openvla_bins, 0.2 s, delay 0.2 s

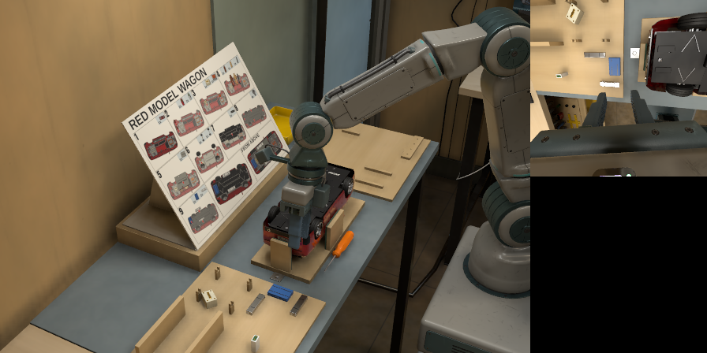R 63 113 1325, -8 90 42, 40 -36 85, 36. Camera 983, -2 -82 -57

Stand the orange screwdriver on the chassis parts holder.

143 123 137 123 182 174 84
